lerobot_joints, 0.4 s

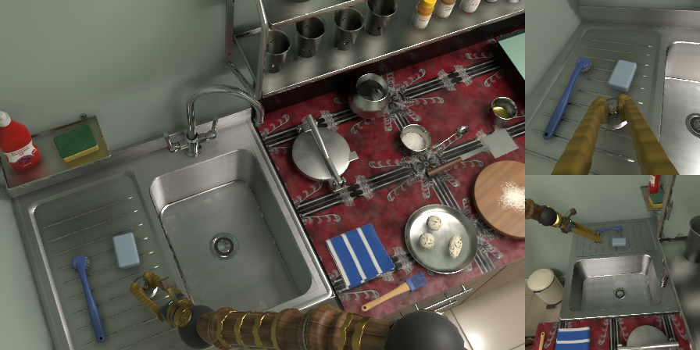R joints -49 31 108 -89 19 -71, 757 678 894, 65 25 -72, 36 -93 1, 19. Camera 211 693 2584, 39 -22 -90, -39 -92 6
{"j1.pos": -48.5, "j2.pos": 31.3, "j3.pos": 107.9, "j4.pos": -89.0, "j5.pos": 18.8, "j6.pos": -70.8, "grip.pos": 13}

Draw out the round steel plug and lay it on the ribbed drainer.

{"j1.pos": -49.1, "j2.pos": 33.5, "j3.pos": 108.2, "j4.pos": -97.3, "j5.pos": 18.3, "j6.pos": -62.3, "grip.pos": 0}
